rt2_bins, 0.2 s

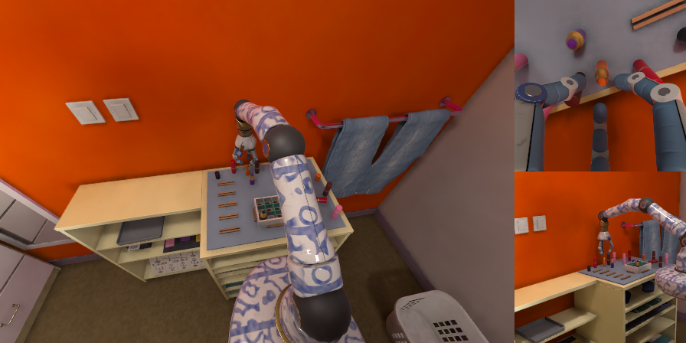R 652 73 949, -1 0 -100, 80 60 -1, 37, tips 0 -26 147, 23 13 147, -23 13 147. Base. Camera 19 137 1551, 67 -12 -73, -18 -98 0

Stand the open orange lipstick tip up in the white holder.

0 129 128 128 128 128 128 188 128 128 128 128 128 128 128 128 128 128 128 128
